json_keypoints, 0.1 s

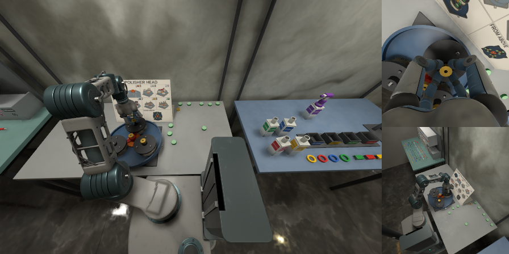R 302 -439 136, 0 0 -100, -100 4 0, 22, tips 0 -19 157, 21 0 156, 0 22 157, -20 0 156. Base. Head -90 52. Camera -59 88 743, 0 -62 -79, -100 0 0
{"arm": {"points": [301.3, -439.8, 255.8, 322.7, -440.3, 135.9, 280.6, -438.6, 135.8], "thumb": [0.0, -19.2, 156.6], "index": [21.0, 0.0, 156.3], "middle": [0.0, 22.0, 156.8], "ring": [-20.3, 0.0, 156.5]}, "base": [0.0, 0.0, 0.000], "head": [-1.569, 0.906]}

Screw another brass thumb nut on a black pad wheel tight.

{"arm": {"points": [300.2, -440.5, 256.7, 312.2, -447.8, 136.8, 289.0, -432.9, 136.7], "thumb": [0.0, -13.2, 153.6], "index": [12.0, 0.0, 152.3], "middle": [0.0, 12.0, 152.8], "ring": [-11.3, 0.0, 152.5]}, "head": [-1.567, 0.906]}
